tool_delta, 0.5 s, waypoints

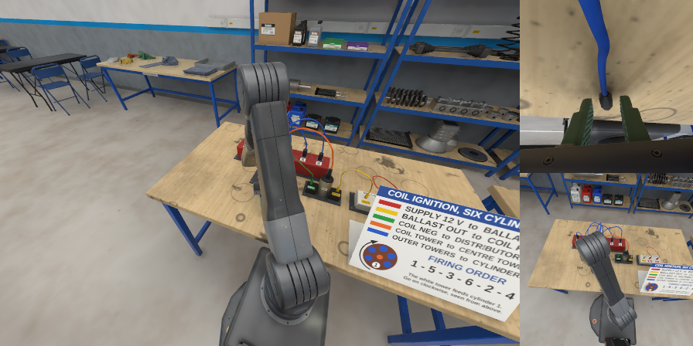R 34 635 422, 5 76 -65, 100 0 8, 30. Base. Head 22 44. Camera 658, 0 70 72, 100 0 0

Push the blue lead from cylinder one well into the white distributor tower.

R501500507500500500500 B500500500
